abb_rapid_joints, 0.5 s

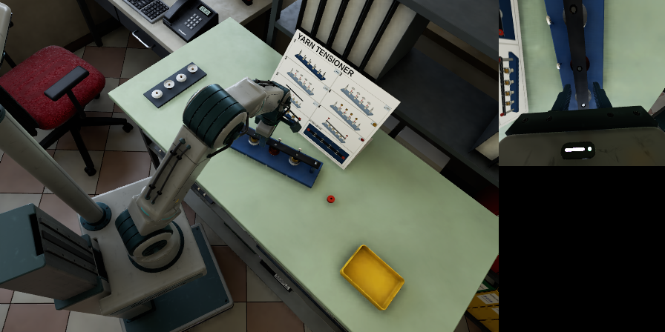R joints -8 30 18 106 -12 46 -94, 512 187 85, 0 0 -100, -80 -60 0, 42. Torso joints 511. Base. Camera 145 -299 1040, 25 38 -89, 90 -42 7
MoveAbsJ [-8.1,29.5,18.4,106.3,-12.4,46.1,-94.0], vmax, fine, tool0;
g_MoveTo 41.7;
Set_torso [511.5];
Set_base [0.0,0.0,0.0];

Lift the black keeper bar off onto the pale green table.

MoveAbsJ [-8.1,29.5,18.4,106.4,-12.4,46.0,-93.9], vmax, fine, tool0;
g_MoveTo 12.7;
